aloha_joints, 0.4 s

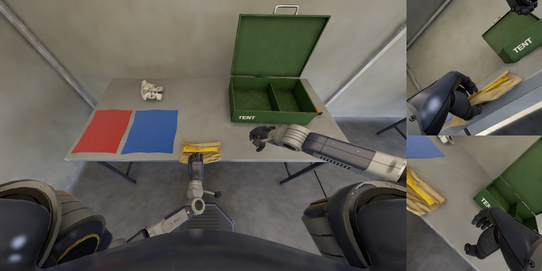R joints 75 81 -117 114 43 -44 49, 426 -254 148, -5 -1 -100, 98 20 -5, 50, tips 15 14 124, 21 79 125, 4 79 125, -13 80 122, -28 81 109. L joints -25 -14 -27 72 -114 -58 124, 393 18 31, 77 -1 -64, -64 1 -77, 30, tips 15 -24 124, 21 -68 125, 4 -71 125, -12 -68 122, -28 -70 109. Torso joints 656. Base. Head 0 57. Camera 102 -2 724, 54 0 -84, 0 -100 0
[-0.431, -0.241, -0.474, 1.261, -1.993, -1.010, 2.165, 0.32, 0.015, -0.024, 0.124, 0.021, -0.068, 0.125, 0.004, -0.071, 0.125, -0.012, -0.068, 0.122, -0.028, -0.070, 0.109, 1.313, 1.410, -2.043, 1.993, 0.749, -0.759, 0.848, 0.52, 0.015, 0.014, 0.124, 0.021, 0.079, 0.125, 0.004, 0.079, 0.125, -0.013, 0.080, 0.122, -0.028, 0.081, 0.109, 0.656, 0.000, 0.000, 0.000, 0.000, 0.996]

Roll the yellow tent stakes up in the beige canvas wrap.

[-0.434, -0.242, -0.477, 1.248, -1.997, -1.020, 2.176, 0.21, 0.015, -0.029, 0.124, 0.021, -0.062, 0.125, 0.004, -0.065, 0.125, -0.012, -0.063, 0.122, -0.028, -0.065, 0.109, 1.313, 1.410, -2.043, 1.993, 0.749, -0.759, 0.848, 0.52, 0.015, 0.015, 0.124, 0.021, 0.078, 0.125, 0.004, 0.079, 0.125, -0.013, 0.079, 0.122, -0.028, 0.081, 0.109, 0.656, 0.000, 0.000, 0.000, 0.003, 0.994]
